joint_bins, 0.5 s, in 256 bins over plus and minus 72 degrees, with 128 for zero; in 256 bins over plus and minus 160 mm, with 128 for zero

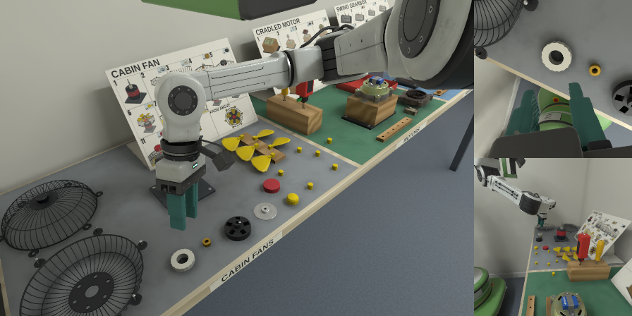R joints 47 68 -100 114 -101 80 -142, 647 149 117, -14 25 -96, 48 -83 -29, 34. Torso joints 516. Base. Camera 269 306 531, 64 -50 -59, -65 -76 -7

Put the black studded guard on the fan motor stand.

128 128 128 128 128 128 128 92 128 179 184 126
